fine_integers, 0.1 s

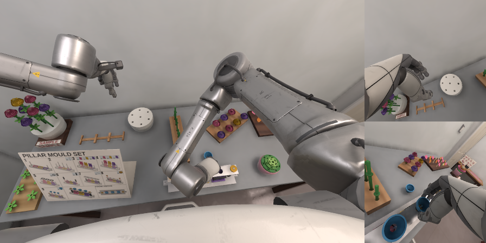R 304 -120 135, 4 1 -100, 50 -87 1, 39, tips 14 22 134, 26 77 136, 7 77 135, -12 47 60. L 584 211 382, 0 0 -100, -98 -17 0, 40, tips 14 -23 134, 25 -79 136, 6 -79 135, -11 -43 71. Base. Head -6 55. Camera 128 -6 785, 56 -6 -82, -11 -99 0
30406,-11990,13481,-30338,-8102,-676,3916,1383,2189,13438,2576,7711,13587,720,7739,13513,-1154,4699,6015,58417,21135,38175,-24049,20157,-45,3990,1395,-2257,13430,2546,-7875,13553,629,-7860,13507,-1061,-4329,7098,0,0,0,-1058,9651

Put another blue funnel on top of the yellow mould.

30408,-11984,12968,-30338,-8104,-672,2417,1495,3458,13176,2490,7023,13467,698,7155,13380,-1106,4632,6048,58423,21151,38164,-24040,20152,-34,3999,1412,-2262,13432,2535,-7926,13551,627,-7864,13503,-1064,-4296,7097,-4,0,-1,-1052,9651
